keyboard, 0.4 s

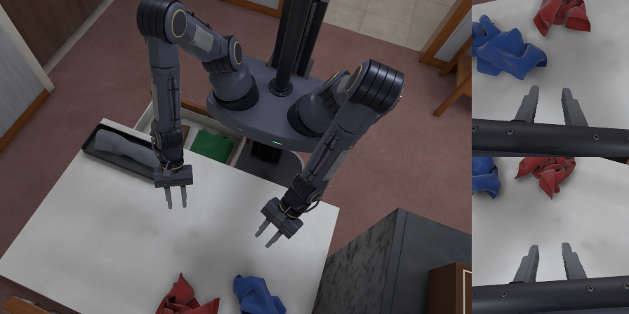R -136 991 361, 7 79 -61, -99 0 -12, 32. L 130 991 257, -44 79 -42, -69 0 72, 32. Base. Camera 1940, 4 88 47, 100 -5 0

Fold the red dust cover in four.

R> a15 f18 s36 k3 q6 l3
